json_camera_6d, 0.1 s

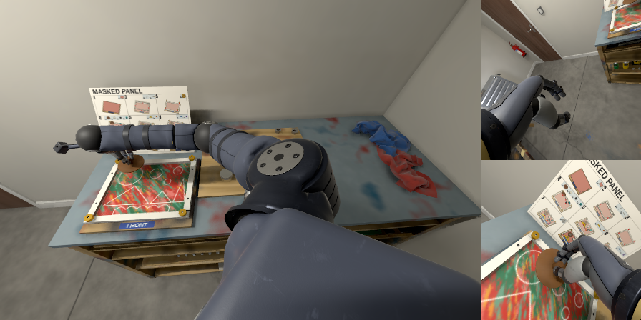R -438 -3 682, 0 66 75, -27 -73 63, 8, tips 15 35 125, 24 57 125, 6 58 126, -11 43 56, -22 42 51. L -493 459 -60, 0 65 76, 72 53 -46, 34, tips 15 -22 124, 24 -72 126, 6 -71 125, -10 -40 66, -22 -39 60. Base. Head -66 49. Camera 1498, 0 -66 -75
{"right": {"position": [-0.438, -0.003, 0.682], "rotation": [-0.963, 0.204, -0.176, -0.269, -0.726, 0.633], "gripper": 0.008, "thumb": [0.015, 0.035, 0.125], "index": [0.024, 0.057, 0.125], "middle": [0.006, 0.058, 0.126], "ring": [-0.011, 0.043, 0.056], "little": [-0.022, 0.042, 0.051]}, "left": {"position": [-0.493, 0.459, -0.060], "rotation": [0.695, -0.544, 0.469, 0.719, 0.525, -0.456], "gripper": 0.034, "thumb": [0.015, -0.022, 0.124], "index": [0.024, -0.072, 0.126], "middle": [0.006, -0.071, 0.125], "ring": [-0.010, -0.040, 0.066], "little": [-0.022, -0.039, 0.060]}, "base": [0.000, 0.000, 0.000], "head": [-1.153, 0.855]}

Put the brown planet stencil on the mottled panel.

{"right": {"position": [-0.467, 0.023, 0.698], "rotation": [-0.951, 0.230, -0.208, -0.310, -0.719, 0.622], "gripper": 0.000, "thumb": [0.016, 0.045, 0.121], "index": [0.023, 0.053, 0.124], "middle": [0.007, 0.053, 0.123], "ring": [-0.010, 0.043, 0.056], "little": [-0.022, 0.042, 0.052]}, "left": {"position": [-0.493, 0.459, -0.060], "rotation": [0.696, -0.545, 0.469, 0.719, 0.525, -0.456], "gripper": 0.034, "thumb": [0.015, -0.022, 0.124], "index": [0.024, -0.072, 0.126], "middle": [0.006, -0.071, 0.125], "ring": [-0.010, -0.040, 0.065], "little": [-0.021, -0.039, 0.060]}, "base": [0.000, 0.000, 0.000], "head": [-1.152, 0.855]}
